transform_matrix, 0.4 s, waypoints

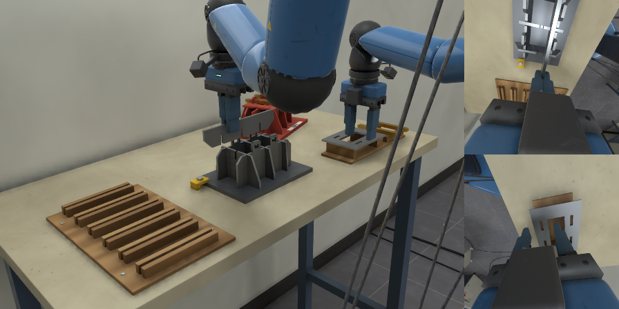R 360 -293 68, 0 0 -100, 100 0 0, 48. L 456 41 148, 0 1 -100, -100 0 0, 5. Base. Camera -211 631 438, 70 -62 -37, -68 -74 -4
right matrix: -0.002 1.000 0.002 0.360 1.000 0.002 -0.001 -0.293 -0.001 0.002 -1.000 0.068; gripper: 0.048
left matrix: 0.001 -1.000 -0.003 0.456 -1.000 -0.001 0.007 0.041 -0.007 0.003 -1.000 0.148; gripper: 0.005
base: 0.000 0.000 0.000

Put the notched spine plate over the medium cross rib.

right matrix: -0.002 1.000 0.002 0.360 1.000 0.002 0.000 -0.293 0.000 0.002 -1.000 0.068
left matrix: 0.001 -1.000 -0.002 0.471 -1.000 -0.001 -0.002 -0.013 0.002 0.002 -1.000 0.121; gripper: 0.000
